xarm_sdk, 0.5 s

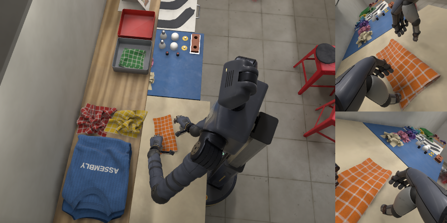R 292 -49 56, 19 10 -98, 73 -68 7, 55, tips 15 12 125, 21 82 126, 4 82 125, -13 83 121, -28 85 109. L 340 106 40, -7 -10 -99, -43 90 -6, 55, tips 15 -12 124, 21 -82 125, 4 -82 125, -13 -82 122, -27 -84 109. Base. Camera 97 559 1784, 16 -36 -92, -90 -44 1
right.set_servo_cartesian([292.4, -49.0, 55.7, 175.9, -11.7, 48.0])
right.set_gripper_position(491)
right.move_thumb(15.3, 11.6, 124.7)
right.move_index(20.9, 82.1, 125.5)
right.move_middle(3.7, 82.0, 125.2)
right.move_ring(-12.7, 82.6, 121.4)
right.move_little(-27.8, 85.1, 109.4)
left.set_servo_cartesian([340.4, 106.3, 39.7, -176.7, -6.3, -154.6])
left.set_gripper_position(487)
left.move_thumb(14.9, -11.7, 124.0)
left.move_index(21.2, -81.6, 125.3)
left.move_middle(4.1, -82.0, 125.2)
left.move_ring(-12.6, -82.4, 121.9)
left.move_little(-27.1, -84.1, 108.8)
base.move(0.0, 0.0, 0.0)

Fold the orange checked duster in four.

right.set_servo_cartesian([300.8, -29.5, 49.1, 176.2, -12.4, 50.3])
right.set_gripper_position(495)
right.move_thumb(15.4, 11.3, 124.7)
right.move_index(20.9, 82.7, 125.5)
right.move_middle(3.7, 82.2, 125.2)
right.move_ring(-12.6, 83.3, 121.4)
right.move_little(-27.7, 85.3, 109.4)
left.set_servo_cartesian([363.9, 71.3, 39.3, -176.6, -10.1, -160.0])
left.set_gripper_position(495)
left.move_thumb(15.0, -11.1, 124.0)
left.move_index(21.2, -82.0, 125.3)
left.move_middle(4.2, -82.4, 125.1)
left.move_ring(-12.6, -82.9, 121.9)
left.move_little(-27.1, -84.4, 108.7)
base.move(0.2, 0.0, 0.0)
